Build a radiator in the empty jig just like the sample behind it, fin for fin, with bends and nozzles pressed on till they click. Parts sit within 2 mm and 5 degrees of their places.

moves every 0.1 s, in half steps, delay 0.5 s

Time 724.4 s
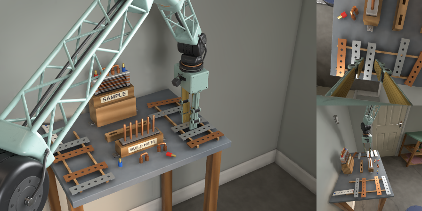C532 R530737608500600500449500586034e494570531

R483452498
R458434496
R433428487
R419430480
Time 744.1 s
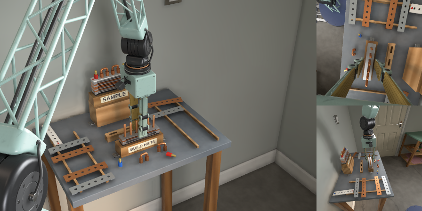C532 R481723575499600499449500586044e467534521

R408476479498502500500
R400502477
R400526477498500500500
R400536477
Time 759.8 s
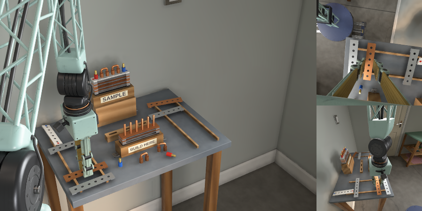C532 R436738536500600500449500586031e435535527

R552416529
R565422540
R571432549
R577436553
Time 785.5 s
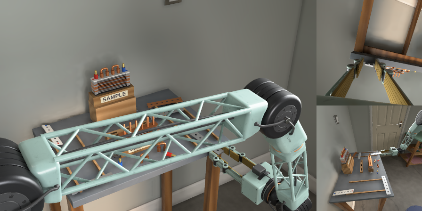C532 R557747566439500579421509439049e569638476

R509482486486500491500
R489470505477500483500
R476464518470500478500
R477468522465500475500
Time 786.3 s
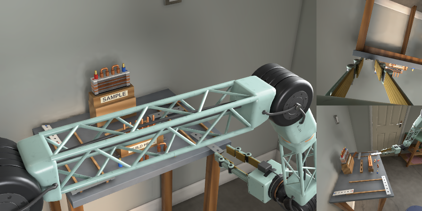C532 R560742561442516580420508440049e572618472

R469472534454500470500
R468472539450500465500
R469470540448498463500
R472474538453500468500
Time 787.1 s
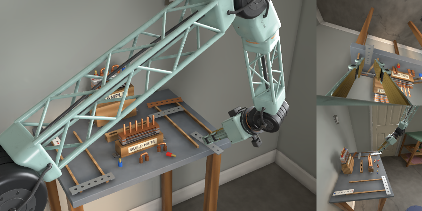C532 R548730574462576552422504437041e540561493

R483510531472502478500
R483514533472500478500
R484518528472500478500
R490530519473502480500
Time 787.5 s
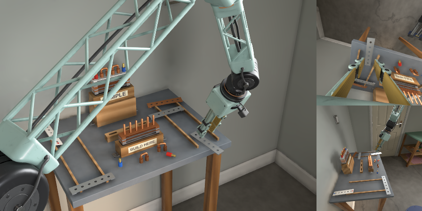C532 R544727580477592531422502437041e522551503

R496534509479502482500
R499528504489500488500
R498514500
R500506498
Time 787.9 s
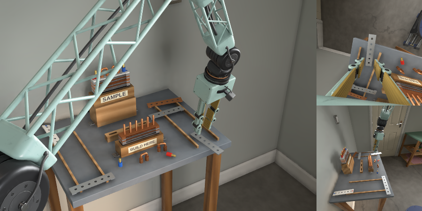C532 R541729587490599513422500437041e509553514

hold
hold
R505504495
R508508490498498500500
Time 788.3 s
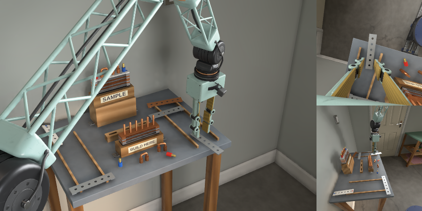C532 R540734588497600503422500438041e504559520

R506518490
R501524496500498500500
R500522498
R500512498500500500482
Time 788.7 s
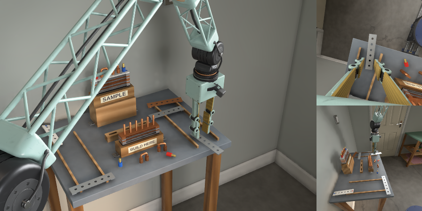C532 R540735588498600503422501438041e504559520

hold
R500502500
hold
hold
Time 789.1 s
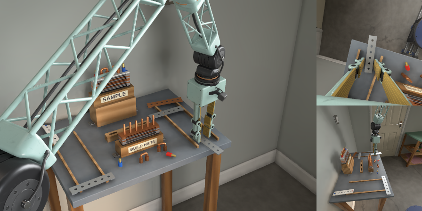C532 R541739586498600503423500436041e506562521

hold
R500498500
R500484500500498500500
R498464500500494500500
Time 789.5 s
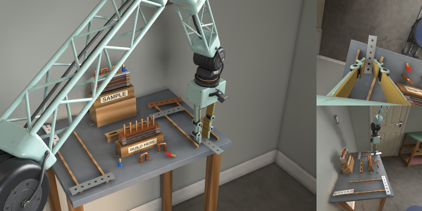C532 R541740586498600503423500437031e506562521

R491434498500480500500
R481412496500466498500
R461404491498456499500
R441412487496452499500
R424426483496448501500
R413438480496446501500
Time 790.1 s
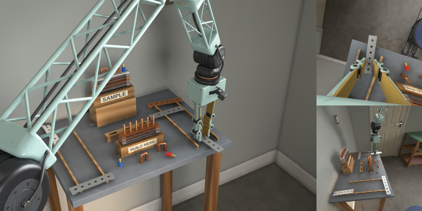C532 R541734586498600503425500434031e504556519

R406450477496444501500
R402460478496444501500
R398468477496444501500
R395476476496444501500
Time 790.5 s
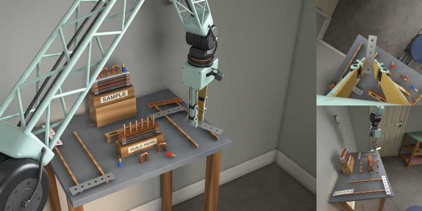C532 R531715584499600503451502413031e494539513

R393482476496446501500
R396488478496448501500
R396496478496452501500
R402504478497458503500
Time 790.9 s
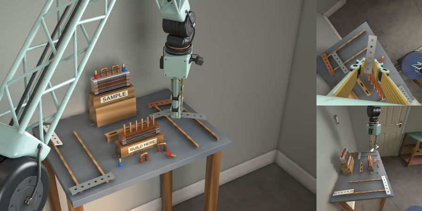C532 R511705579500600502491502400031e480526510

R428514482499468502500
R459522491499480502500
R483520496
R496514499499498502500
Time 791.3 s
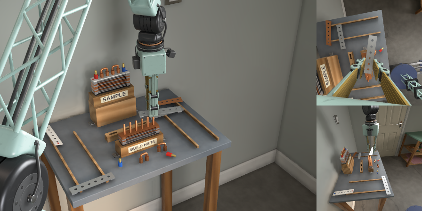C532 R488701574501600501531501405031e465519509

hold
R500502500
R500500500
hold
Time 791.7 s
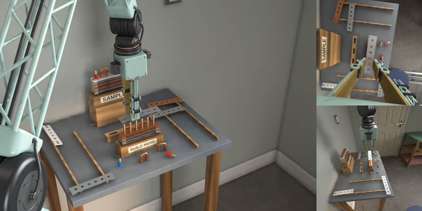C532 R475704571501600500550499413031e459519511

R500502500
R500510502500500498500
R503518503499498496500
R502524501
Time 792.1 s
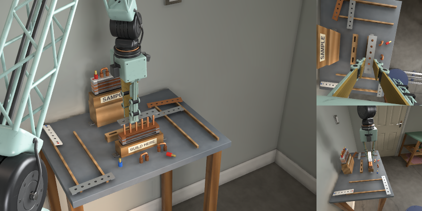C532 R475705571500600500551500414031e460520511

R500528500
R500538500
R498544499
R498536499
R498524499
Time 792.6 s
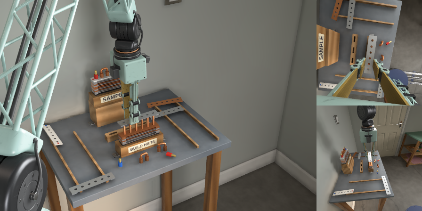C532 R475708571502600499551498414031e459523514

R500512500
R500504500
R500502500500502498500
hold
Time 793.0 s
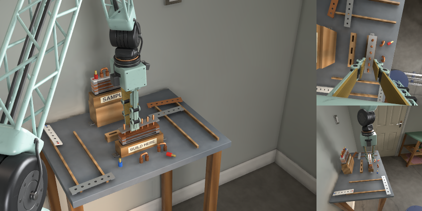C532 R475716571502600499551498414031e460528518

hold
R500502500500500500513
hold
hold
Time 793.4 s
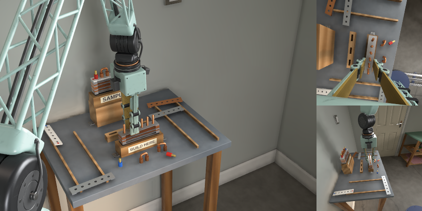C532 R475718571502600499551498414031e460529519

hold
R502500501
R510504506
R517508512
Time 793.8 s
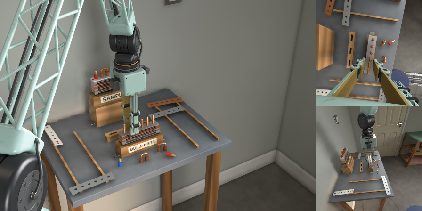C532 R475719571502600499551498414037e460529519

R524516515500500502500
R528524514503500503500
R523526511
R512522507502500501500
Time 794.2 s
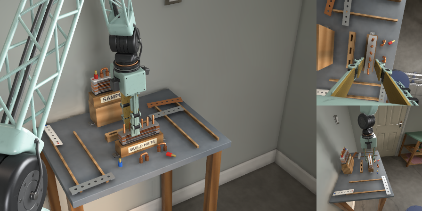C532 R475719571502600499551498414044e461530519

R505516503
R502510500
hold
R500500500
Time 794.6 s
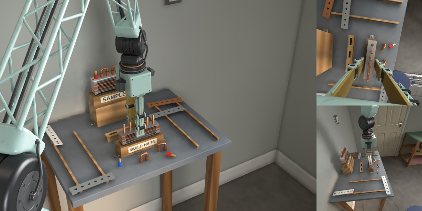C532 R480723574501600499551499414044e466535522

hold
R500500500500500500478
hold
hold
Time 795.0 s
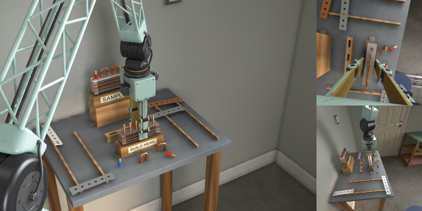C532 R481726575500600500551500414044e466536523

hold
hold
hold
R500498500
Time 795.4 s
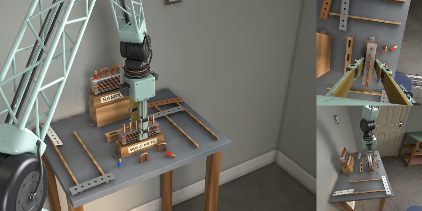C532 R481726575500600500551500414044e466536523

R500490500
R500480500
R500474500
R500474500
R500480500
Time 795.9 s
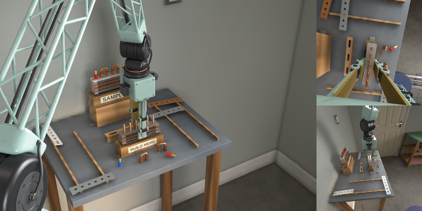C532 R481726575500600500551500414031e466536523

R500486500
hold
R500496500
hold
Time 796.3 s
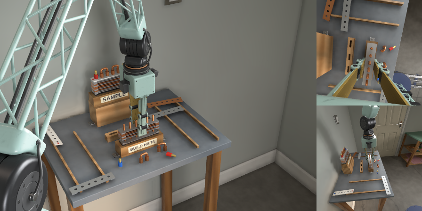C532 R481721575500600500551500414031e466533520

hold
R500496500
R500486500
R500472500
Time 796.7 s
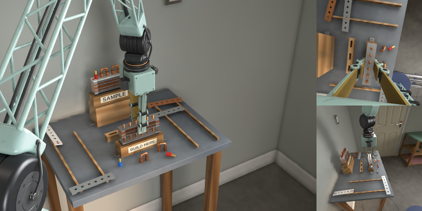C532 R481720575500600500551500414031e466532520

R500456500
R500446500
R498440499
R488444495
R463458482
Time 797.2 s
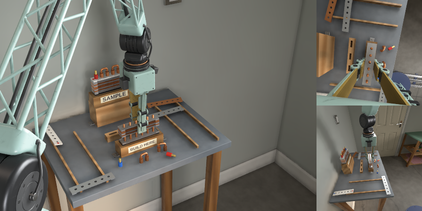C532 R481718575500600500551500414031e465530518

R434474466498500500500
R418486460
R414494457
R411502456
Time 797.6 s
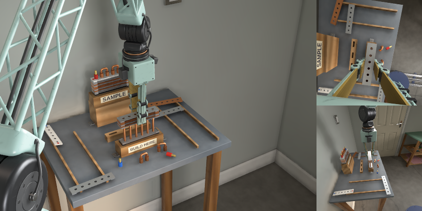C532 R481707575500600501551500414031e463522512

R411510456
R414516457
R415520457
R418530458
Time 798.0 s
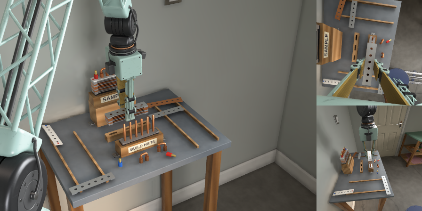C532 R467702568501600501551500414031e452515508

R423540461
R434558466
R448572473
R468582485
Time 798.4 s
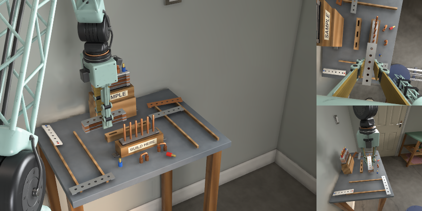C532 R448705558501600501551500414031e440513508

R484582492
R497566497
R501546498
R500524500
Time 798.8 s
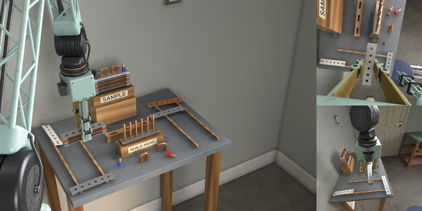C532 R432715550501600500551500414031e430520515

R500512500
R500502500
hold
hold
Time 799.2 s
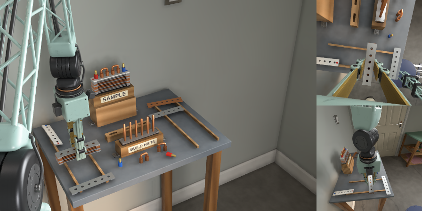C532 R429731548500600499551499414031e429532525

R500508500
R500516500
R500516500
R500512500500500500513
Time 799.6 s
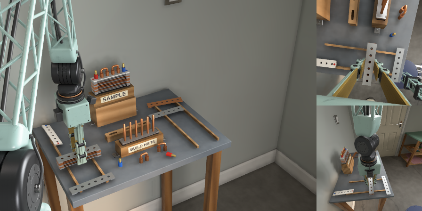C532 R428734548500600500551500414031e429534526

hold
hold
hold
R500498500
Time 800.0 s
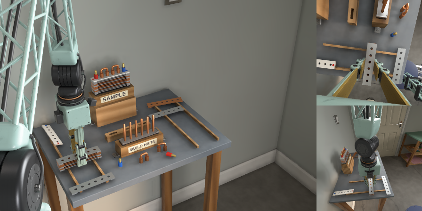C532 R428737548500600500551500414031e429536528

R500484500
R502466500500502500540
R502448500500504500540
R507440502500508500540
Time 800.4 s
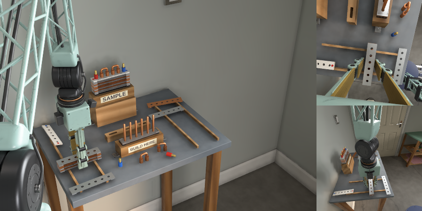C532 R428738548500600500551500414044e429537528

R528430514500524500540
R551426525498540500540
R568430533498552500540
R575436537498556500540
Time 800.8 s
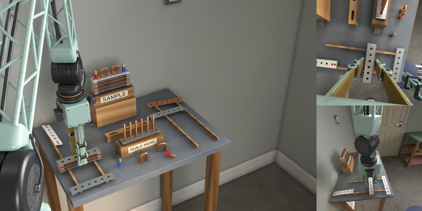C532 R429731548500600500550500413047e429531524

R582438540498558500540
R585438543500562498540
R587446545500562498534
R589460544500562498500
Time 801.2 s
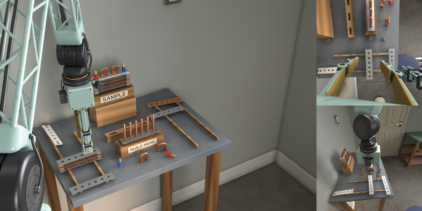C532 R438716553500600501525501403103e436519514

R594482547500562498500
R592502548500562498500
R581540544501560498500
R566574534501556496500
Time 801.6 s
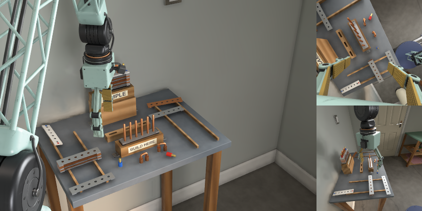C532 R456702562499600500479500402161e448513507

R542596521501552496500
R524602513503544495500
R509580504503530495500
R502552501503518497500
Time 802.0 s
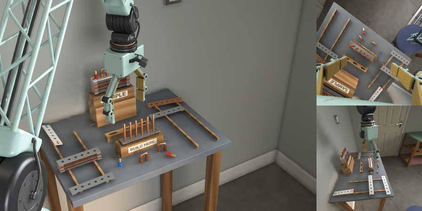C532 R475703572498600499437498422166e460519510

R500526500
R500516500
hold
hold
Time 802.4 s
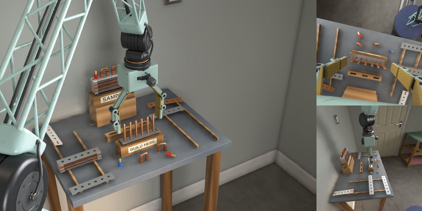C532 R481722575499600498415498447166e466534521

R500500500
hold
R500502500
R500510500
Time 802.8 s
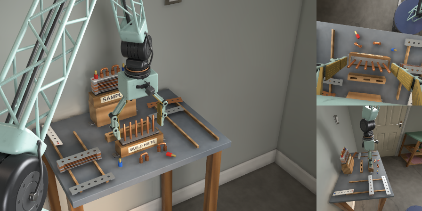C532 R481726575500600499414499450166e467537523

R500518500
R500520500
R500518500
R500514500502500500500
R500508500
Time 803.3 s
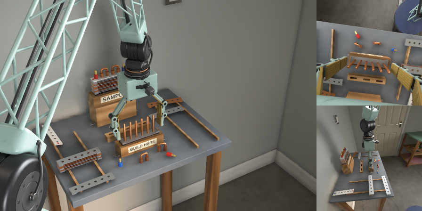C532 R481727575500600500414500449166e467537523

R500502498
hold
hold
R500500500500500500480
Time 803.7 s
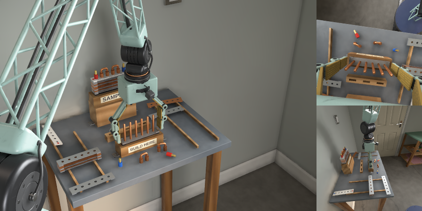C532 R481731575500600500414500449166e467540525

hold
hold
hold
R500498500
R500486500
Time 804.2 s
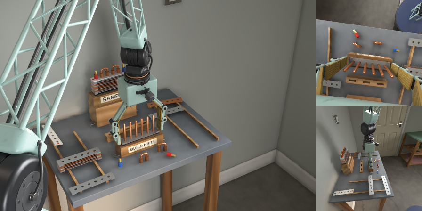C532 R481731575500600500414500449166e467540525

R500474500
R500466500
R500470500
R500478500
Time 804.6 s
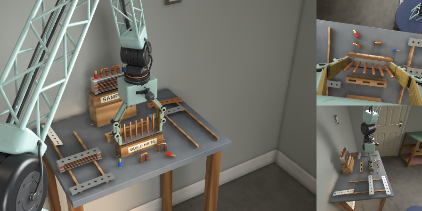C532 R481731575500600500414500449155e467540525

R500486500
hold
hold
hold
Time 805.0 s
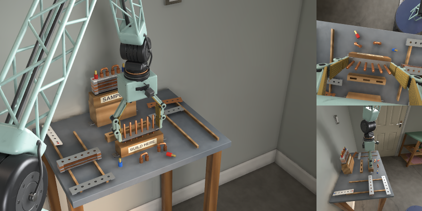C532 R481726575500600501414500449155e467535522

R500484500
R500466500
R502448500
R504440501498502500500
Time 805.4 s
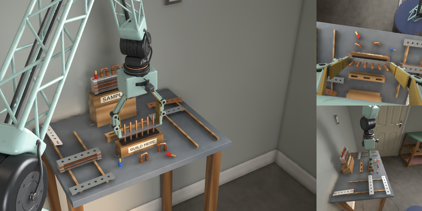C532 R481723575500600500414500449155e466534521

R519440504498508500500
R541450509498516500500
R571470514498532500500
R593486517498548500500
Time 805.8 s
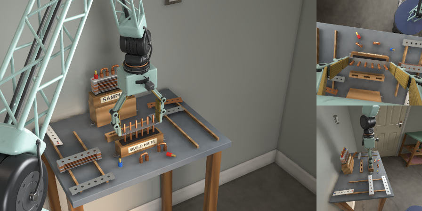C532 R481718575500600501414501449155e465529518

R605500516500558500500
R606510513501560498500
R604518512501562498500
R602524512501562496500
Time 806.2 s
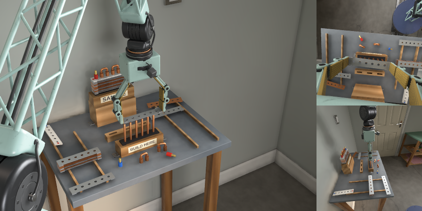C532 R487706576500600500409500458155e469524512

R599532509501562496500
R595540508501562496500
R592550505501562496500
R585562504501560496500
